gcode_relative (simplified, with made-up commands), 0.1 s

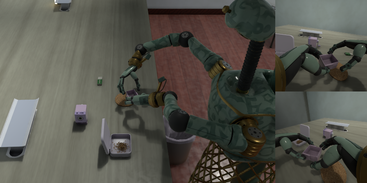R 445 -236 848, -23 68 -69, 95 32 0, 57, tips 13 5 105, 18 74 106, 3 74 106. L 432 -190 841, 25 -76 -60, -95 -31 0, 41, tips 13 -15 104, 17 -68 105, 3 -68 105. Camera 471 803 1719, -4 -76 -65, -100 4 2

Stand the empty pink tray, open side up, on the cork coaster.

T1 G91 G1 X-1.3 Y3.7 Z-1.2 A0.0 B0.0 C0.0 S53.3
T1 M100 (thumb) -0.1 3.4 0.0
T1 M100 (index) 0.0 -3.0 0.0
T1 M100 (middle) 0.0 -4.1 -0.2
T2 G91 G1 X0.0 Y0.0 Z0.0 A0.0 B0.0 C0.0 S25.3
T2 M100 (index) -0.2 -1.8 0.0
